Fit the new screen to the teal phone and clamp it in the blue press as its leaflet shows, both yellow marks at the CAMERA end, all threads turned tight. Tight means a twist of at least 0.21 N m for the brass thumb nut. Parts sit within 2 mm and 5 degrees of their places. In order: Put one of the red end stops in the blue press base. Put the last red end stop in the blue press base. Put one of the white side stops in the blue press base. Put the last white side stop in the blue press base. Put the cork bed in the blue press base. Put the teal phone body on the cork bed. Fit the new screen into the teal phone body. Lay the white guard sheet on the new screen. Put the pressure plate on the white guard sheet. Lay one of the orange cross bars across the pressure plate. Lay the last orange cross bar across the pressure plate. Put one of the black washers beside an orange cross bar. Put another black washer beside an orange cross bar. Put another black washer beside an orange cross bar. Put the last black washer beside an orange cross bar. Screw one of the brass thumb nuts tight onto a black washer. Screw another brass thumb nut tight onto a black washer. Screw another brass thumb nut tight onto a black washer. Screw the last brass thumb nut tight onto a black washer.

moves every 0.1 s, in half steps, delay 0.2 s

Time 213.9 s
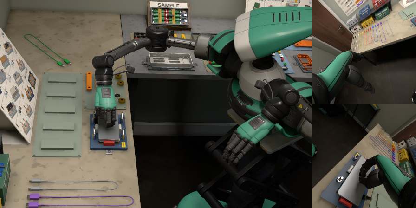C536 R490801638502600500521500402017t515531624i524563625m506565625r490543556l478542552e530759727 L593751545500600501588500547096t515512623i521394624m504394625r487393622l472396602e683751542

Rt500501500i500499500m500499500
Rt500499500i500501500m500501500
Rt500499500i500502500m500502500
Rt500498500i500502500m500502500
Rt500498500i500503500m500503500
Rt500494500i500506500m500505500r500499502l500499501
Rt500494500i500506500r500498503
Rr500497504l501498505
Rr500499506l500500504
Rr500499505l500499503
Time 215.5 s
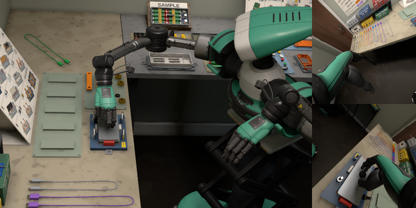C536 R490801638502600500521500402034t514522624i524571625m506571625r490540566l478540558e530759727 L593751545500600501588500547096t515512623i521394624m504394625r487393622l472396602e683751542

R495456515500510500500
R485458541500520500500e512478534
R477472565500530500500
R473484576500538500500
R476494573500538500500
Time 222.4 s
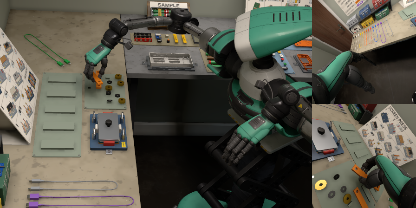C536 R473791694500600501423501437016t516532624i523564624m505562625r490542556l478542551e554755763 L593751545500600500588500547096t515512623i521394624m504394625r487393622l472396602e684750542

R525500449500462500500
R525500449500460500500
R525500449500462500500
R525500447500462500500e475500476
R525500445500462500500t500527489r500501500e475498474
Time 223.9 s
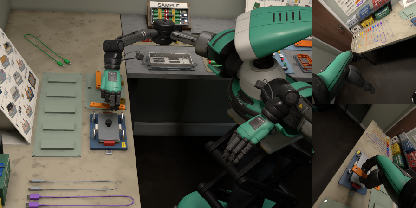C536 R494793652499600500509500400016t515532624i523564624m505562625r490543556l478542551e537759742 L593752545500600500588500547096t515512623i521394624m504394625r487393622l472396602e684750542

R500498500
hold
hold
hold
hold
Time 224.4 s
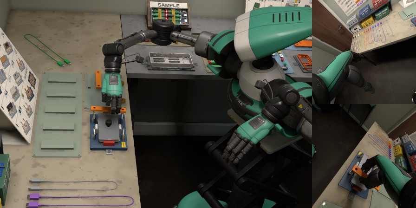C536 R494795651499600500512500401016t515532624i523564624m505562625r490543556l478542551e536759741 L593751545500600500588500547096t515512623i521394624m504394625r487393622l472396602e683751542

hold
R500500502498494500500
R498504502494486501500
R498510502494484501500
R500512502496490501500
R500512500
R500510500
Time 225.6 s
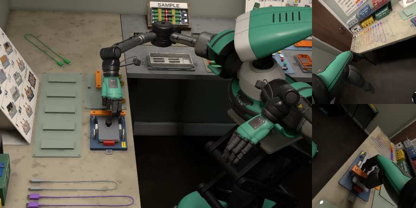C536 R494800651499600496521497402016t514532623i523564624m505562625r490543556l478542551e536761741 L593751545500600501588500547096t515512623i521394624m504394625r487393622l472396602e683751542

R500510500
R500508500
R500504500
hold
hold
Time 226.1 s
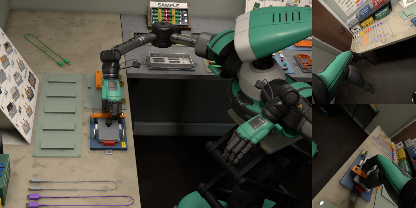C536 R494802651499600497521497402016t514532623i523564624m505562625r490543556l478542551e536761741 L593751545500600500588500547096t515512623i521394624m504394625r487393622l472396602e683751542

hold
R500500500t500515495i499493498m500490496
Rt500501500i500499500m500499500
Rt500499500i500501500m500501500
Rt500499500i500502500m500502500
Rt500499500i500502500
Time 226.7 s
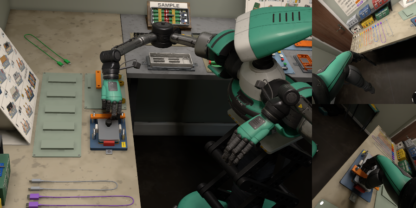C536 R494803651499600496521497402018t514530624i523564625m505563626r490543556l478542551e536762741 L593751545500600501588500547096t515512623i521394624m504394625r487393622l472396602e683751542

Rt500498500i500503500m500502500
hold
Ri500501500
Ri500498500
Ri500497500
Ri500497500
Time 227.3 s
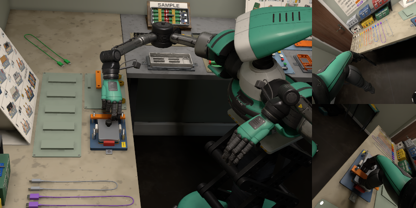C536 R494803651499600496521497402024t514528624i523568625m505566626r490543556l478542551e536762741 L593751545500600501588500547096t515512623i521394624m504394625r487393622l472396602e683751542

hold
hold
R500474500
R499450504500502500500
R493442528500514500500t500499500m500502500r500499501l500499501
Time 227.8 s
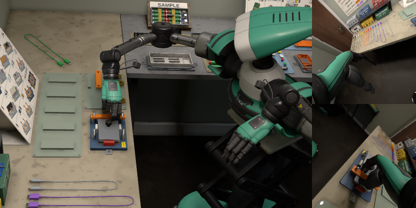C536 R494802651499600497521497402023t514528624i523565625m505566626r490543556l478542551e536762741 L593751545500600501588500547096t515512623i521394624m504394625r487393622l472396602e683751542

R485456551500528498500t500498500i500502500r500500503l501497503
R479472567500536498500m501502499r500498506l500499504
R480486569500538498500i501502501r500499503l501498504
R481494566502538498500i501502501r500497504l501499505
R483498562502538498500r500498504
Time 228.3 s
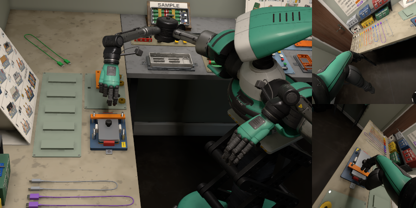C536 R491792662499600497501497400026t514526624i523566625m506568625r490542560l478540554e540758748 L593751545500600501588500547096t515512623i521394624m504394625r487393622l472396602e683751542

R484498558500538500500t501500501
R483498556500538500500r500500502l500500502
R483500554500538500500r500501501
R485500553502538498500r500501501
R485500553502538498500
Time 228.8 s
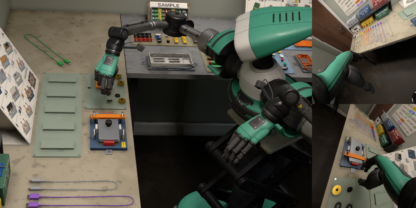C536 R486791677499600498467498406027t515526625i524568626m506568625r490539565l479539559e549757759 L593751545500600501588500547096t515512623i521394624m504394625r487393622l472396602e683751542

R485498551500538500500
R485500551500538500500
R485500551500538498500
R485500551502540498500
R483498552502540500500
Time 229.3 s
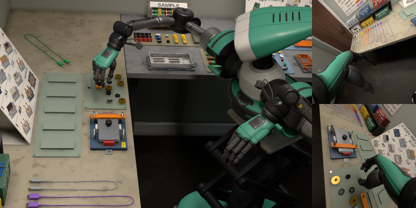C536 R482791691500600499437499423027t515526625i524568626m506568625r490540566l479539560e557755765 L593751545500600501588500547096t515512623i521394624m504394625r487393622l472396602e683751542

R483500552502538500500
R483502554500538500500
R483504556500538500500
R484508558502538500500
R484518558502538498500
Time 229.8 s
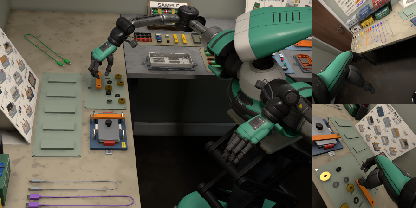C536 R477791703500600499416500446027t515526625i524568626m506568625r490540566l479539560e563754768 L593751545500600501588500547096t515512623i521394624m504394625r487393622l472396602e683751542

R483530556502536498500
R486540545500532500500
R491546532500528500500
R497542519502522500500
R499530508502514500500
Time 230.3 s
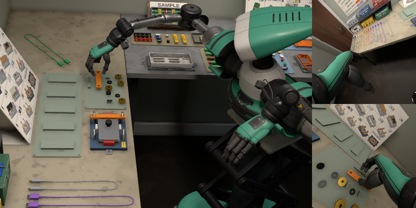C536 R473798718501600499402501479027t515526625i524568626m506568625r490540566l479539560e566753770 L593751545500600501588500547096t515512623i521394624m504394625r487393622l472396602e683751542

R500518500
R500506498500502500500
R500500500
hold
hold
hold
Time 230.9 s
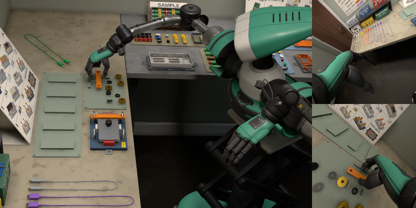C536 R472804719502600500401502488027t515526625i524568626m506568625r490540566l479539560e566753770 L593751545500600500588500547096t515512623i521394624m504394625r487393622l472396602e683751542

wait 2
R502512500
R502524500
R502526500
R500520500500498502500
R500512500
R500504500500500500500
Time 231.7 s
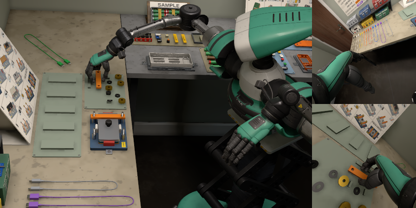C536 R472808719502600500401502488027t515526625i524568626m506568625r490540566l479539560e566753770 L593751545500600500588500547096t515512623i521394624m504394625r487393622l472396602e683751542

hold
hold
Rt500504500i500496500m500498501
Rt500506500i500494500m500493501
Rt500506500i500494500m500496501
Ri500494500m500494500
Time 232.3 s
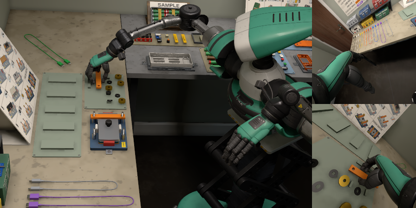C536 R472809719501600500401501488024t515527625i524566626m506567625r490540566l479539560e566753770 L593751545500600500588500547096t515512623i521394624m504394625r487393622l472396602e683751542

Rt500507498i499496499m500497499
Rt502518494i498491497m500492496r500500498l500501498
Rt503527489i498487495m500489494r500500497l501500497
Rt503524491i498488496l501500497
Rt502524491i498487495r500500497l501500497
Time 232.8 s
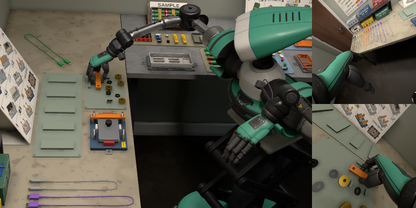C536 R472809719501600500401501488017t515531625i524563626m506563626r490540565l479539559e566753770 L593751545500600500588500547096t515512623i521394624m504394625r487393622l472396602e683751542

Rt502524491i498486495m499488495r500500497
Rt503525491l500500498
R500494500i498487496r500500497l500500498
R500472498500496500500
R501446494500490500500t503524491r500501497l500501498
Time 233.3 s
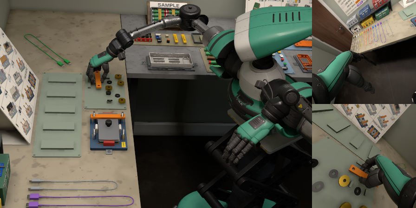C536 R472809719501600500401501488016t515531624i525562626m507563625r490540560l479539555e566753770 L593751545500600500588500547096t515512623i521394624m504394625r487393622l472396602e683751542

R506424475500478502500
R512418451500468502500t503523492i498488496m499489495l500501498
R516436428500462500500r499501499
R518460416500460498500l500501499
R519482411500460500500t504522492r499501499
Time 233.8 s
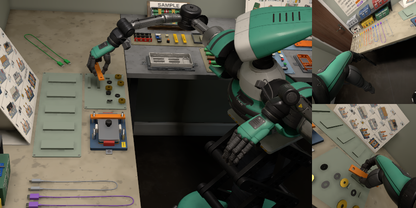C536 R474794712500600500404500470016t515531624i525562626m507563625r491541557l479541552e565753770 L593751545500600500588500547096t515512623i521394624m504394625r487393622l472396602e683751542

R519492413500460500500
R520498415500460500500
R520498417500460500500m499489496r500502499
R518498420500460500500
R519498422498460500500
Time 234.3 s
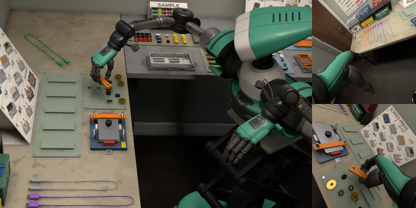C536 R479791690501600501421501438016t515531624i525562626m507563625r490542556l478541551e557755765 L593751545500600500588500547096t515512623i521394624m504394625r487393622l472396602e683751542

R517500422498460500500
R517500422500460500500e461506462
R519498422500460500500
R519496422500460502500
R520500419500460500500t503521493i497489496m499490496
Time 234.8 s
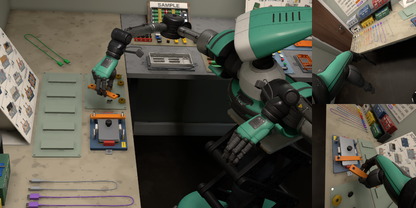C536 R484791670500600501448501414016t516531624i525562626m507562626r490543556l478541551e547758756 L593751545500600500588500547096t515512623i521394624m504394625r487393622l472396602e683751542

R518500416498460500500
R519498413498460500500
R521498411500462502500i498488496
R522500409500462502500t503522492m499490495e462504425
R520504409500464502500
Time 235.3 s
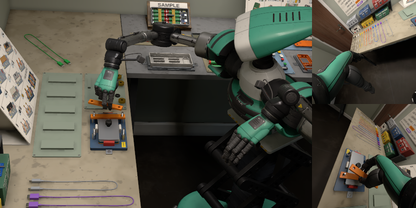C536 R489790648500600500482500402017t516531624i523563626m506562626r490543556l478541551e536761742 L593751545500600500588500547096t515512623i521394624m504394625r487393622l472396602e684750542

R518508420500472500500
R515512434498478500500t502523492i499487496
R511518457498484500500t502524492m500490496
R508520476500490502500t502524491
R505512491
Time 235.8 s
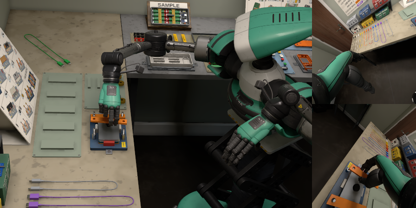C536 R494793628500600500509500400016t516531624i524563626m506562625r490543556l478541551e529763723 L593751545500600500588500547096t515512623i521394624m504394625r487393622l472396602e683751542

hold
R500498500498500500500t503523492
hold
hold
Rt503521493i497488496
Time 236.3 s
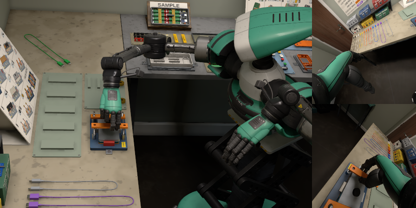C536 R495795626499600500512500401016t515531624i525562626m507562626r490543556l478541551e529764720 L593751545500600500588500547096t515512623i521394624m504394625r487393622l472396602e683751542

hold
hold
R500502502500500498500
R498506502496500499500
R498510502494500499500
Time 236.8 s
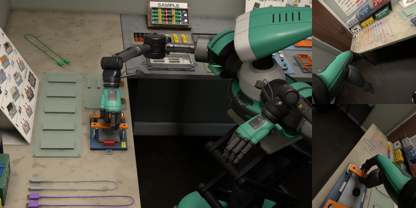C536 R494795626499600499512499401016t516531624i524563626m507562626r490543556l478541551e529764720 L593751545500600501588500547096t515512623i521394624m504394625r487393622l472396602e683751542

R500510502496500499500
R500510502
R500510502
R500512500
R500512500
